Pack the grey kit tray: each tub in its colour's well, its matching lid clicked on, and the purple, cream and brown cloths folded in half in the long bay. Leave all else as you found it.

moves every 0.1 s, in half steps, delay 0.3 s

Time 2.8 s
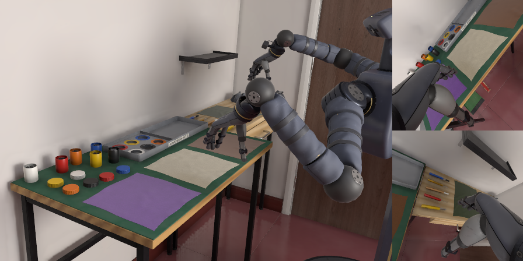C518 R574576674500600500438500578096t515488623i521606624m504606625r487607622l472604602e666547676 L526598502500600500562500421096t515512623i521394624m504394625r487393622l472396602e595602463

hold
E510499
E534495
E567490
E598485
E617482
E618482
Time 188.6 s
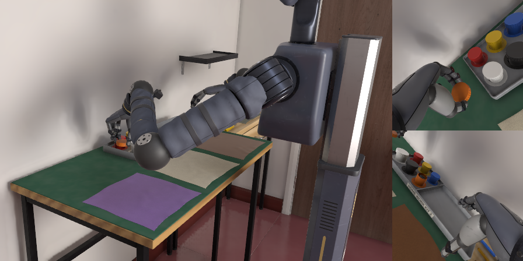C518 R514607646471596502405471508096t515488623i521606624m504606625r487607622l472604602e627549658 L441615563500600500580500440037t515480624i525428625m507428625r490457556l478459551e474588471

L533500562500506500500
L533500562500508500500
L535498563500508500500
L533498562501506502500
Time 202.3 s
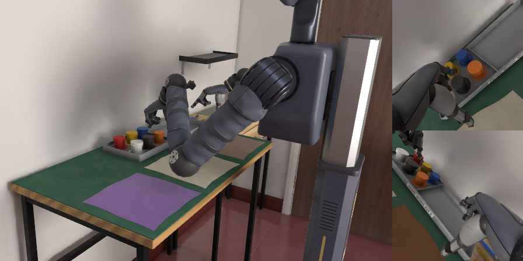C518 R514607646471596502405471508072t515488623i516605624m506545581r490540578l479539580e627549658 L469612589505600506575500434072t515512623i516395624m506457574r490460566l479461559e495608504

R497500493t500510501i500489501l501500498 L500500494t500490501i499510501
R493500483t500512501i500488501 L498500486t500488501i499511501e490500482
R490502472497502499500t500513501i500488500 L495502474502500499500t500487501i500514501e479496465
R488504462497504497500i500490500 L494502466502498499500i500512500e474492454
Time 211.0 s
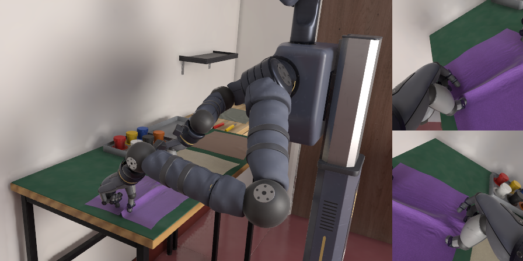C518 R477629521491598482414501550039t515510625i515584626m507544574r490540566l479539559e526581595 L454634480510598517586500450016t515475624i515432625m506456574r490460566l479461560e536592416

R500500500
hold
R499502498t500503500i500498500
R500504500t501512499i501489499m500500498r500500499l500500499
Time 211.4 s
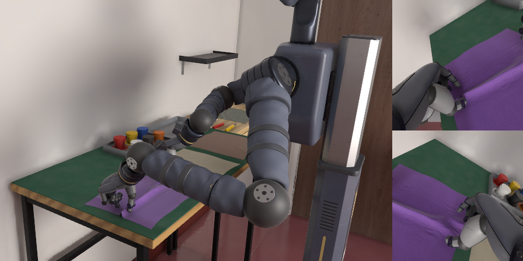C518 R477629522491598482414501550039t515510625i515584626m507544574r490540566l479539559e526581595 L454634480510598517587500450016t515475624i515432625m506456574r490460566l479461560e536592416

R500506500t500503500i500498500m499500500r500500501l501500500
R500510500t501512499i501488499m500500498r500500499l500500499 Lt498500501
R500512500t500496500i500503500m500500501r500500501l500500501 L498504501
R500516500
R500516500
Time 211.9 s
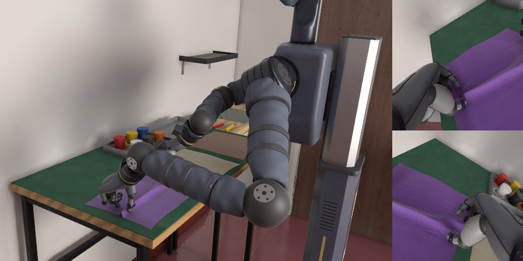C518 R477630521491598482414501550029t515516624i515578625m506544573r490540566l479539559e526581595 L454634480510598517587500450016t515475624i515432625m506456574r490460566l479461560e536592416

R500514500
R500510500
R500508500 L500508500t499499500
hold
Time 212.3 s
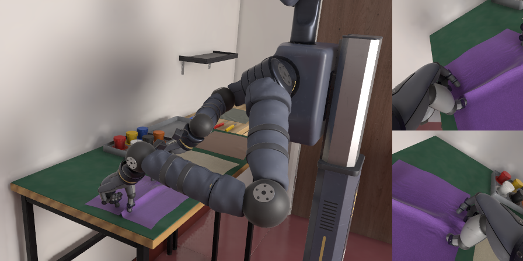C518 R477633521491598482414501550033t515514624i515580625m506544574r490540566l479539560e527582595 L454633480510598517587500450016t515475625i515432625m506456574r490460566l479461560e536592416

Lt499499499
hold
Rt499499500i499501500
hold
Rt500509500i500492500
R498506501t500505500i500495500 L500506500
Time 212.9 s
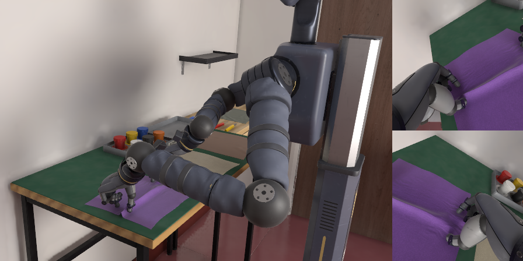C518 R477634521490598482414500550034t515513624i515580625m506544574r490540566l479539560e527583595 L454634480510598517587500450016t515475624i515432625m506456574r490460566l479461560e536592416

Rt501515498i501484498m500500498r500500498l500500498 Lt498498500
Rt502523494i503474494m500500497r500500497l501500497
Rt502526493i503471493m500500497r500500497
Rt501521494i502479494m500500497r500500497l501501497
Rm500500497r500500497
